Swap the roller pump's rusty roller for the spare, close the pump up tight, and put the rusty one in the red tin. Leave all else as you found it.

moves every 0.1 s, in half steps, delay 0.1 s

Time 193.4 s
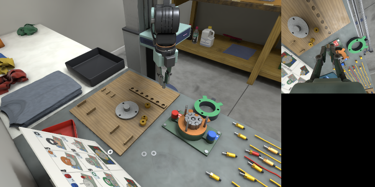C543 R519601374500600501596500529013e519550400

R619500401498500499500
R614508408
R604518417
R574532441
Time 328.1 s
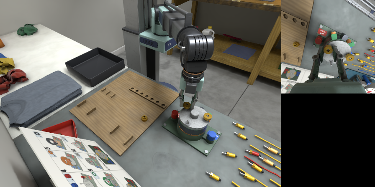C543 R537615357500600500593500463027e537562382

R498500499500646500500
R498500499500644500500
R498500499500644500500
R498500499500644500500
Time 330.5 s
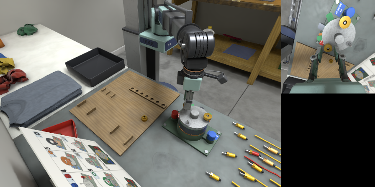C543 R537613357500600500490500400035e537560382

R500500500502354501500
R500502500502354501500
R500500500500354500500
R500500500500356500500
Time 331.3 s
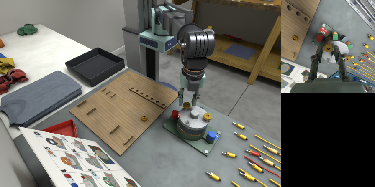C543 R537612357500600500600500500035e537560382

R500500500500356500500
R500500500502354501500
R500500500502354501500
R500500500502354501500
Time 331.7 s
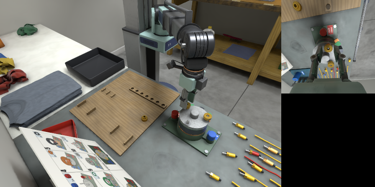C543 R536612357500600500567500574035e537560382

R500500500500356500500
R500500500500356500500
R500500500501356498500
R500500500501356498500
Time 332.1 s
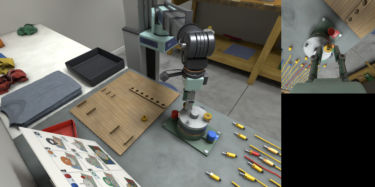C543 R536612357500600500490500600035e537560382

R500500500500356500500
R500502500500354500500
R500504500500362500500
R500510500500402500500
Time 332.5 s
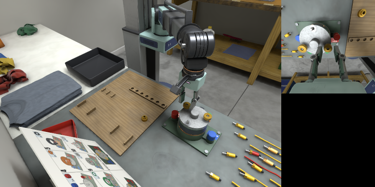C543 R536612357500600500420500560035e537560382

R500516500500446500500
hold
hold
hold
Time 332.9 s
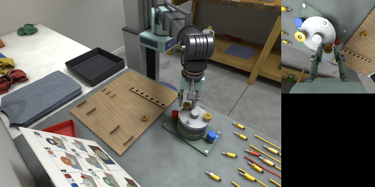C543 R536615357500600500402500520035e537562382

R500500500500500500483
hold
hold
hold
hold
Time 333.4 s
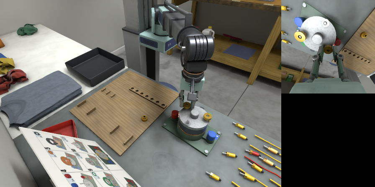C543 R537615357500600500402500519027e537562382

hold
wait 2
R498500499500548500500
R498500499500594500500
R498500499500630500500
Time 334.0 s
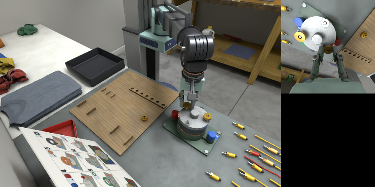C543 R537615357500600500403500524027e537562382

R498500499500642500500
R498500499500644500500
R498500499500646500500
R498500499500646500500
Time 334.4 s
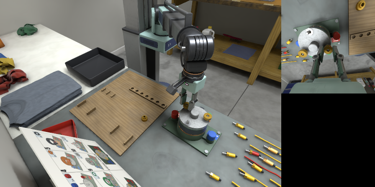C543 R537615357500600500447500585027e537562382

R498500499499646502500
R498500499499646502500
R498500499499646502500
R498500499500646500500
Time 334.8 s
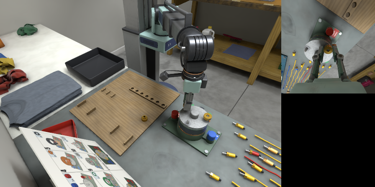C543 R537615357500600500527500596027e537562382

R498500499500646500500
R498500499499646502500
R498500499499644502500
R498500499499644502500
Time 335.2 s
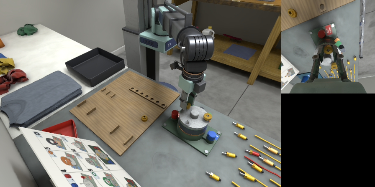C543 R537615357500600500590500544027e537562382

R498500499499646502500
R498500499499646502500
R498500499499646502500
R498500499499646502500
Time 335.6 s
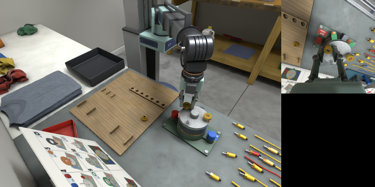C543 R537615357500600500593500463027e536562382

R498500499499646502500
R498500499499646502500
R498500499500646500500
R498500499500646500500
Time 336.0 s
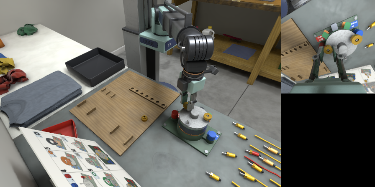C543 R537615357500600500535500406027e537562382

R498500499500646500500
R498500499500646500500
R498500499500644500500
R498500499500644500500
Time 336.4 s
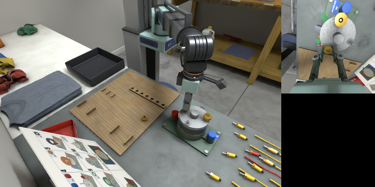C543 R537615357500600500454500411027e537562382

R498500499500638500510
R498500499500600500508
hold
R500500500500520500500
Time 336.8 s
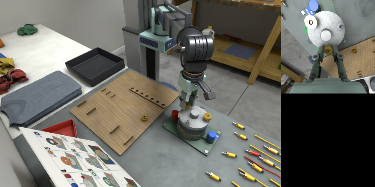C543 R537615357500600500405500468028e537562382

hold
R502496501
R500492500500492500500
R500490500500454500500
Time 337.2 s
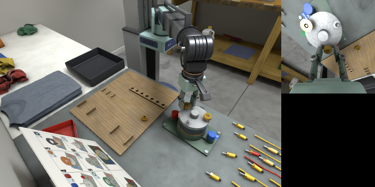C543 R536615357500600500403500477035e537562382

R500492500502408501500
R500494500502374501500
R500494500500360500500
R500494500500356500500
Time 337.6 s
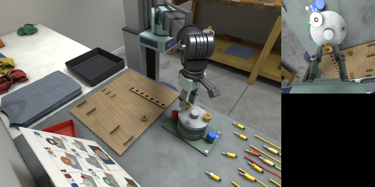C543 R537614357500600500420500440035e537561382

R500494500500356500500
R500496500500356500500
R500498500502356501500
R500500500503356499500
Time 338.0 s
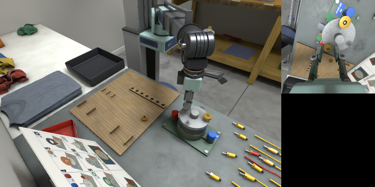C543 R537613357500600500490500401035e537560382

R500500500502356501500
R500500500501354498500
R500500500500354500500
R500500500500354500500
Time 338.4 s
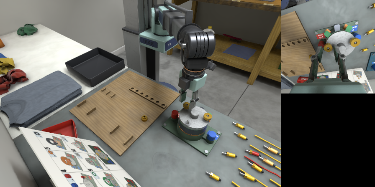C543 R537612357500600500567501426035e537560382

R500502500500356500500
R500500500500356500500
R500500500500356500500
R500500500500356500500
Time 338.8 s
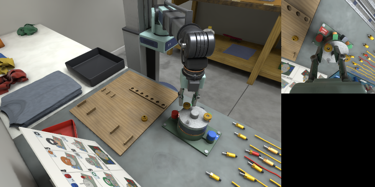C543 R537613357500600500600500500035e537560382

R500500500502356501500
R500500500502356501500
R500500500502354501500
R500500500501354498500
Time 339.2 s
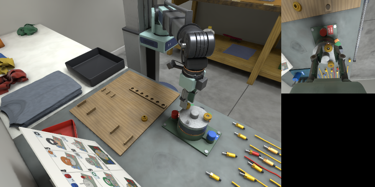C543 R536612357500600500567500574035e537560382

R500500500501354498500
R500500500500356500500
R500500500500356500500
R500500500500356500500
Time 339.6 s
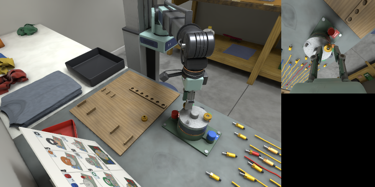C543 R536612357500600500490500600035e537560382

R500500500500356500500
R500502500500356500500
R500504500500362500500
R500512500500400500500
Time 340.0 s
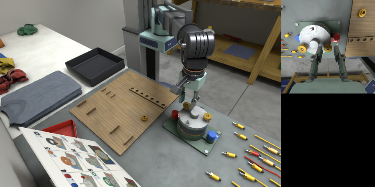C543 R537613357500600500420500560035e537560382

R500518500
hold
R500508500
hold
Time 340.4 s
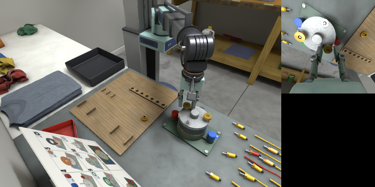C543 R537615357500600500402500520035e537562382

R500500500500500500483
hold
hold
hold
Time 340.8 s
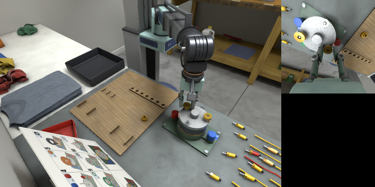C543 R537615357500600500402500520027e537562382

hold
hold
R498500499500546500500
R498500499500592500500
R498500499500630500500
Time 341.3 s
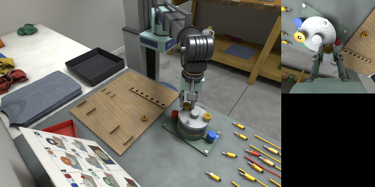C543 R537615357500600500403500524027e537562382

R500500500500642500500
R500500500500644500500
R500500500500644500500
R498500499500644500500
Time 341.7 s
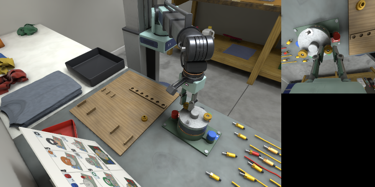C543 R537615357500600500448500585027e537562382

R498500499500644500500
R498500499500646500500
R500500500499646502500
R500500500499646502500
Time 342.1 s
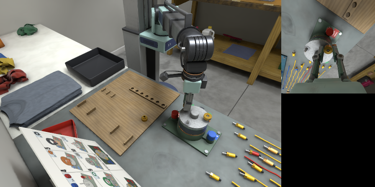C543 R537615357500600500527500596027e537563382

R500500500499644502500
R498500499499644502500
R498500499499644502500
R498500499499646502500
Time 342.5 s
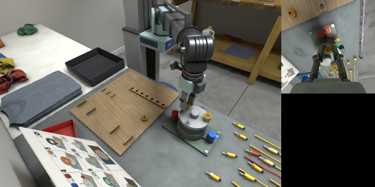C543 R537615357500600500590500544027e537563382

R498500499499646502500
R498500499499646502500
R498500499499644502500
R498500499499644502500
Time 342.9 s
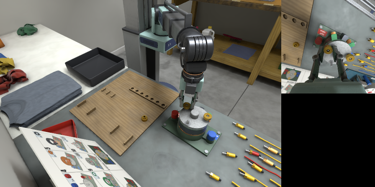C543 R537615357500600500593500463027e536563382

R498500499499644502500
R498500499499644502500
R498500499501646503500
R498500499502646501500
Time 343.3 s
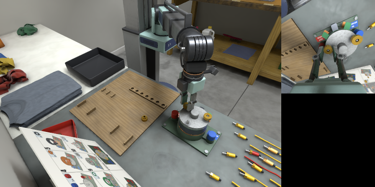C543 R537615357500600500535500406027e536563382

R498500499500646500500
R500500500500646500500
R500500500499646502500
R501500498499648502500
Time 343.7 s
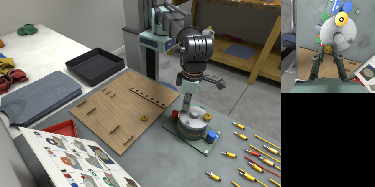C543 R536615358500600500455500411026e536563382

R501500498499640502500
R501500498498602499500
hold
R497500501500522500500
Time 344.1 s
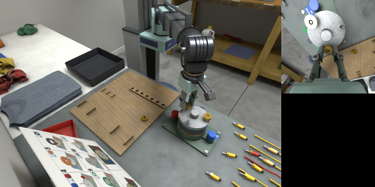C543 R537615357500600500404500471027e537563382

hold
hold
hold
R498500499500502500510
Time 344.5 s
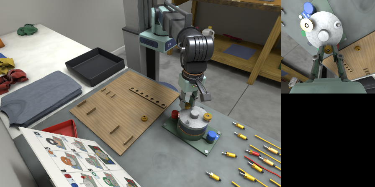C543 R537615357500600500403500475027e537563382

R498500499500502500508
hold
R502502501
hold
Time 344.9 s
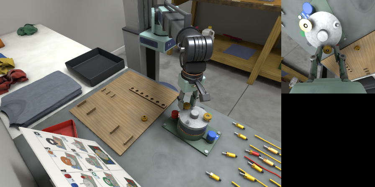C543 R536615357500600500403500476035e536563382

hold
hold
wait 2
R500484500
R497470501498498499500
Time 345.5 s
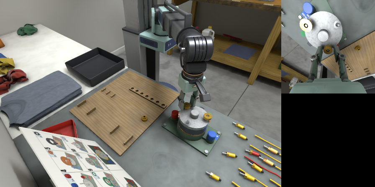C543 R536616357500600500403500476035e536563382

R484454502494492493500
R467452505487484484500
R442468508478472471500
R423486512468462462503
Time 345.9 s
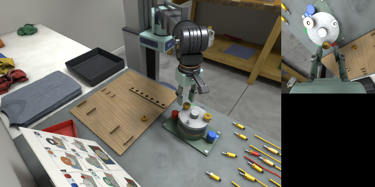C543 R533609358505600496404504471035e533558383

R411500514461458459500
R409504515457456459500
R407506512452458460500
R407508512450458461500
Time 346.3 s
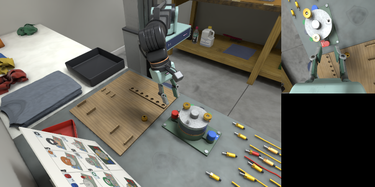C543 R519608360531593480417516447038e509559394

R407512512446460463500
R409518513445462467500
R412538512444466469503
R419562511447472472500
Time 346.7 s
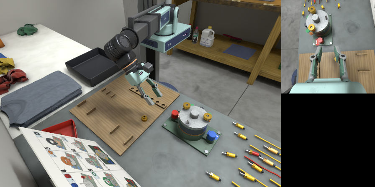C543 R504610362556575464435512425038e484569405

R440588507459480480500
R463600504472488488500
R486590503
R495570502
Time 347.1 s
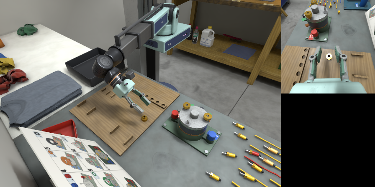C543 R494624363568558456445500416041e467589411

R499540502
hold
R500506500
hold
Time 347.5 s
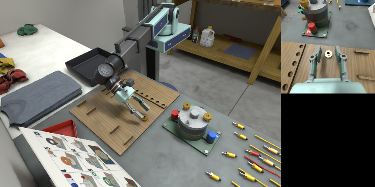C543 R494631363569557455445500416041e466598411

hold
R500510500
R499522502
R497530501
R497532501
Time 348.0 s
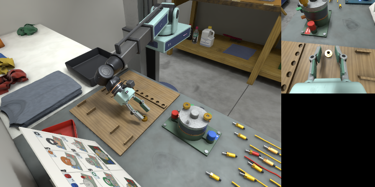C543 R494634364568558455445500416041e466599411

R498526499
R500522500
R500514500
R502508501
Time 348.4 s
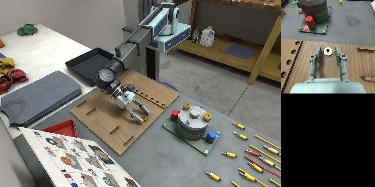C543 R494638364568558455445500416041e466603411

hold
hold
R500500500501500498482
hold
hold
